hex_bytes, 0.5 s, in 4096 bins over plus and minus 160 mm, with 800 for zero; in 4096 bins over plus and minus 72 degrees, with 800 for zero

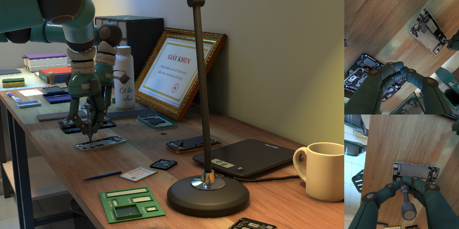R -229 334 1194, 1 100 0, 69 -1 73, 4, tips 0 -10 145, 12 9 146, -12 13 145. L -231 335 1341, -20 95 -23, -33 -29 -90, 0, tips 0 6 145, 12 -4 146, -12 -3 146. Base. Camera 391, -1 25 97, 100 2 0

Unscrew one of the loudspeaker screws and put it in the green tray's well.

80180380C800800800FFF8008497CE8007CF7E88007DA7E7800800800800800800FFF800800800800800800800800800800800800
